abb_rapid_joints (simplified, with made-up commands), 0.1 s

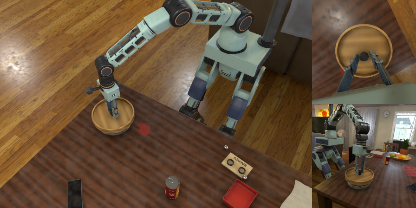R joints 23 62 -10 64 10 55 166, 591 -302 85, 0 -1 -100, -34 -94 1, 42. Torso joints 334. Camera 1171 373 1147, -52 -38 -76, -58 81 -1
MoveAbsJ [22.8,61.7,-10.1,64.1,10.3,55.0,166.3], v10, fine, tool0;
g_MoveTo 42.4;
Set_torso [334.1];

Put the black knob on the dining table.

MoveAbsJ [22.7,61.6,-10.2,64.3,10.2,54.9,166.6], v10, fine, tool0;
